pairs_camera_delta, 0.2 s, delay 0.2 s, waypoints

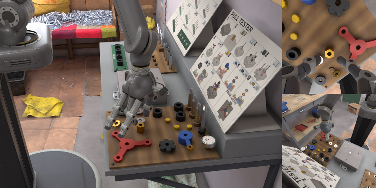R -2 75 1064, 0 83 55, -66 41 -63, 36, tips 0 -31 176, 30 125 157, 0 29 178, -30 125 157. Camera 716, 0 -84 -55

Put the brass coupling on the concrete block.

position x=+0 y=+32 z=+16 rotation rx=+0.1 ry=+0.4 rz=+0.2 grip=-5 thumb thumb_x=+0 thumb_y=+4 thumb_z=+0 index index_x=+0 index_y=+0 index_z=+0 middle middle_x=+0 middle_y=-5 middle_z=+0 ring ring_x=+0 ring_y=+0 ring_z=+0
